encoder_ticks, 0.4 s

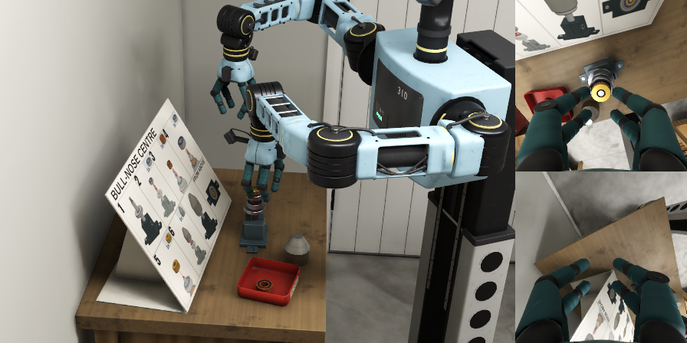R joints 73 97 -65 128 -84 95 81, 341 -375 201, 0 0 -100, -66 75 0, 31, tips 18 -23 131, 19 24 131, -19 24 131, -19 -24 131. L joints 91 -2 -95 90 -89 85 -42, 365 -105 135, 0 0 -100, -69 -73 0, 29, tips 19 22 131, 19 -23 131, -19 -21 130, -19 22 131. Torso joints 752. Base. Camera 895 1344 1108, -29 -81 -52, -95 33 2
2877,3147,1307,3507,1096,3128,2973,31,18,-23,131,19,24,131,-19,24,131,-19,-24,131,3083,2028,968,3072,1034,3018,1572,29,19,22,131,19,-23,131,-19,-21,130,-19,22,131,752,0,0,2048

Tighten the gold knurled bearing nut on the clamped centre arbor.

2877,3147,1307,3507,1096,3128,2973,31,18,-24,131,19,24,131,-19,24,131,-19,-24,131,3085,1985,967,3033,1038,3017,2255,29,19,23,131,19,-23,131,-19,-22,131,-19,22,131,752,0,0,2048
